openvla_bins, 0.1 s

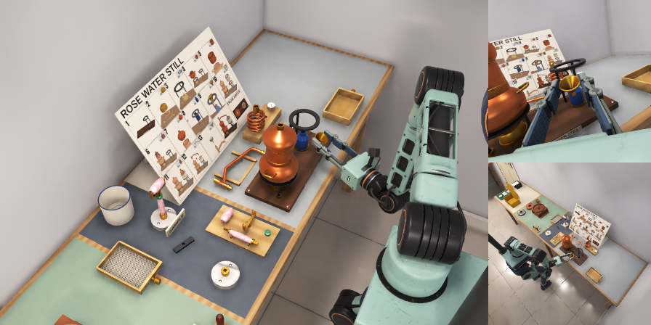R 242 -67 1491, -61 -60 52, 79 -46 40, 39. Base. Camera 1167, -1 -68 -74

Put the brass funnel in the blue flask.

124 125 131 128 127 129 57 128 128 128
